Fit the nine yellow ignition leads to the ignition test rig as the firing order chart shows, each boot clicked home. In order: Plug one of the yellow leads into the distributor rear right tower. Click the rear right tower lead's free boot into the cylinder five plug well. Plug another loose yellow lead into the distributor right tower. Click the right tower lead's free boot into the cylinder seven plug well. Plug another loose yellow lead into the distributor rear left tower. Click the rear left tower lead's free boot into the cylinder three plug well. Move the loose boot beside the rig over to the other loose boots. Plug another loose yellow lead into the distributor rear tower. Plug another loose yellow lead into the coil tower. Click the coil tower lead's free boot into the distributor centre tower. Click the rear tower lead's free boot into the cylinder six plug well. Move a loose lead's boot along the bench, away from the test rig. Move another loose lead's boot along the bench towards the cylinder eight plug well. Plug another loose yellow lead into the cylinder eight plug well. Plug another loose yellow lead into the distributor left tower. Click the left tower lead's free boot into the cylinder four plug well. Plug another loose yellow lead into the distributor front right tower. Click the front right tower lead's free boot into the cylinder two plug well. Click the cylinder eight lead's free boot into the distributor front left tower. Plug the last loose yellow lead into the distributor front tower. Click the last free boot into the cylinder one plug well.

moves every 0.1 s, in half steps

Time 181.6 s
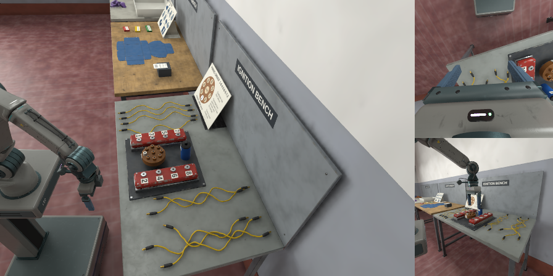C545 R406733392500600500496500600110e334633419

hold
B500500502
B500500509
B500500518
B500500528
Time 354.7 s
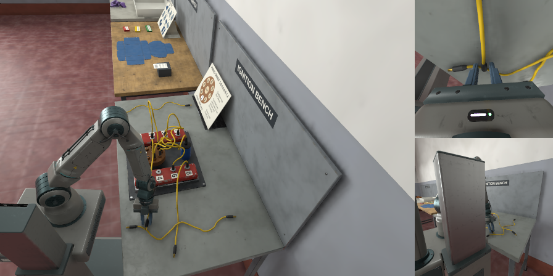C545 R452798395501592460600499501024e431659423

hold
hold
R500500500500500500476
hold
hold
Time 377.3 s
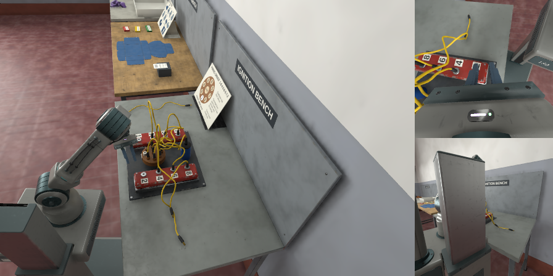C545 R430751450529573438409500458024e431658420

R534492439523596508500e514482401
R538494440523596504500e504480399
R544496443522596499500e495480401
R547500445522596495500e487482404
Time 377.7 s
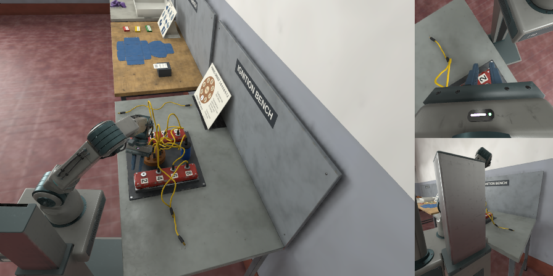C545 R438750437485584448404500529024e432654398

R550502448521594492500e480482409
R551506451520594489500e473482420
R555510452516594483500e467480432
R556514455513594482500e466482445
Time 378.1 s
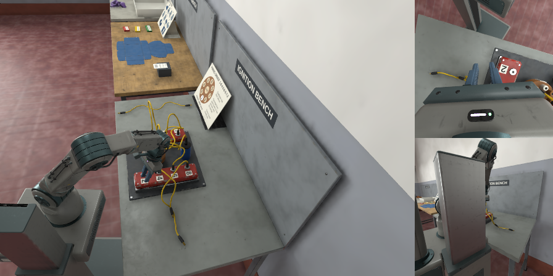C545 R449752426468592480447500585024e426650381

R558516460510594478500e467484456
R560520464506596476500
R560526466502596477500
R560532470497594477500
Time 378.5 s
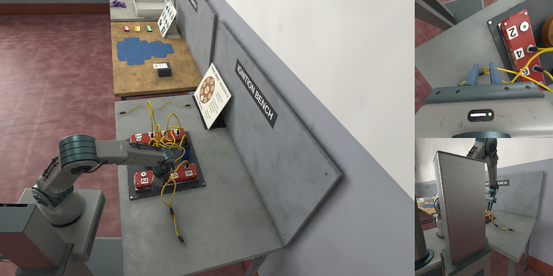C545 R462757418479598503518500598024e420646374

R561536473495594478500e495494511
R562544475489594480500e511502520
R561558477486594483500e526512538
R556572484485584484500e541522549
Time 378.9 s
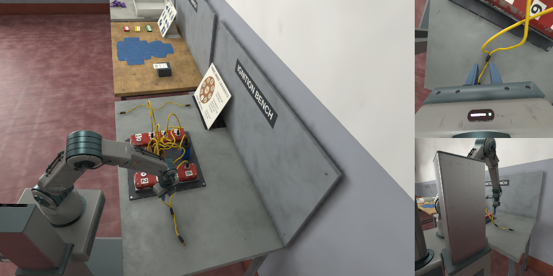C545 R476768413497600504578500563024e422647379

R543584489485566489500e553534553
R527584493490544493500e554538545
R512572497495520498500e545536531
R501548498e527524517
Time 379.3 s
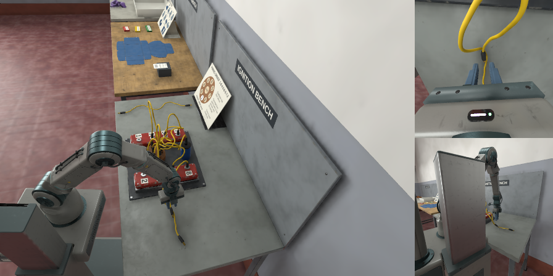C545 R481784411501600498592500539024e433655388

R497522501498500499500e512510508
hold
hold
hold
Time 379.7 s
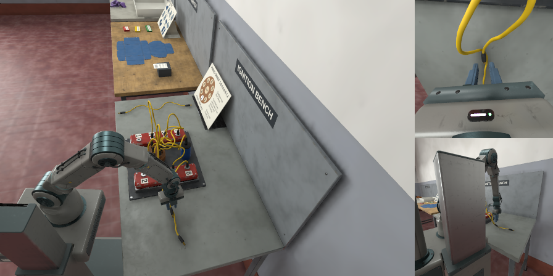C545 R481785412501600498592500539024e435656389

R499520502505500502500
R498542504513500506500
R499546502513502506500
R499540502510502502500
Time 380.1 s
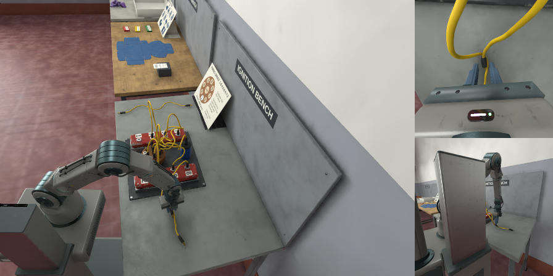C545 R481792412498600504592500539024e439661385

R498532504
R499526502
R499514502
hold
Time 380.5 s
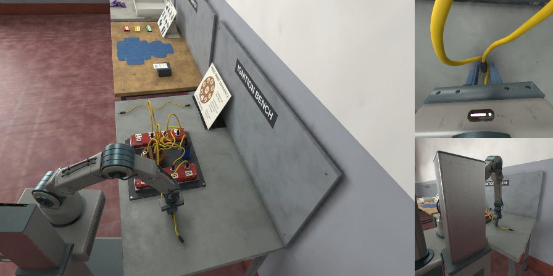C545 R480798413498600506592499539024e443665385

hold
hold
R501500498500500500476
hold
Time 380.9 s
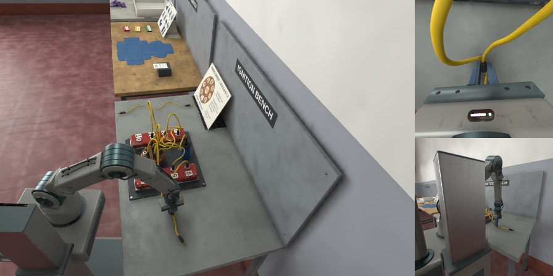C545 R480798412498600506592499539014e443665384

R500500500
hold
R500496500
R500472500
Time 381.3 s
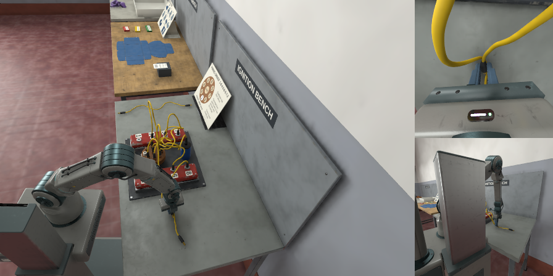C545 R480797412498600506592499539013e442665384

R500444500e471468482
R500426500504500502500e462462472
R501418498507500503500e458462468
R502404501513500506500e448462459
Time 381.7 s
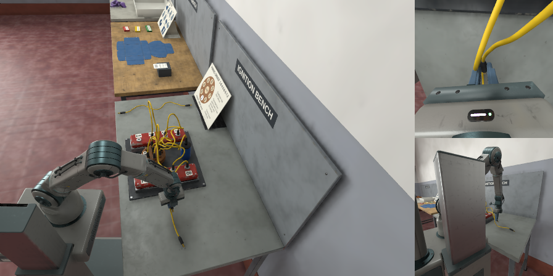C545 R480783412497600509592499539013e434657380

R496392505518502508500e443462452
R475390513525504512500e438462448
R452398522534506513500e434464448
R431416535539506516500e435472449
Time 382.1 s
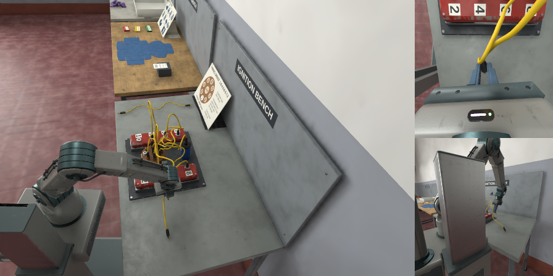C545 R473758416490595530594499535013e420648369

R419434547543508517500e444482450
R415460562545508516500e463498446
R415482576549506518500e488520435
R419502586549504518500e519548421
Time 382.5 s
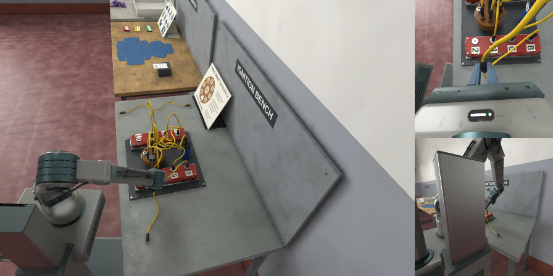C545 R455751430481578560595500530013e412647358

R426516590550504516500
R436534587548504515500
R445550583546504514500e590642418
R460556570534504511500e585634449
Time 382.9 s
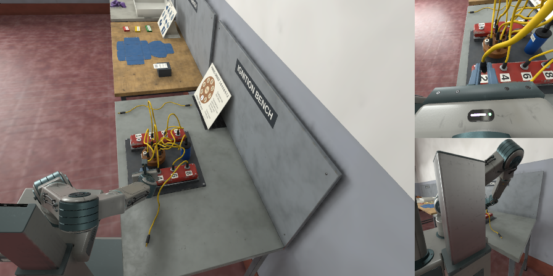C545 R442759449476551583596500528013e426669340

R471556555521502507500e568614476
R480550544510502502500e553586495
R488542532e539560507
R493524516500500500500e521528507
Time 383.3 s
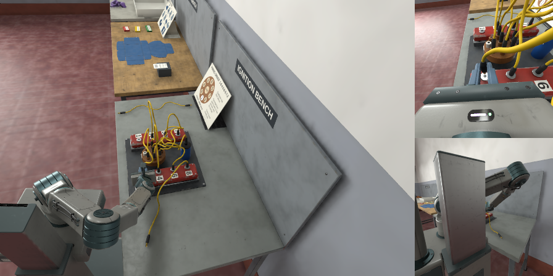C545 R439769457476545586596500527013e438688338

R498508505e507510503
hold
hold
R497512501
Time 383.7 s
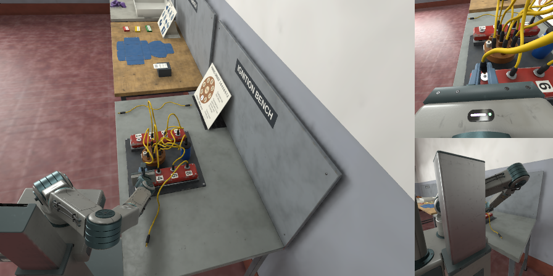C545 R439769457476545586596500527013e439689338

R497524503498500499500
R499524502
R499518502
R500516500
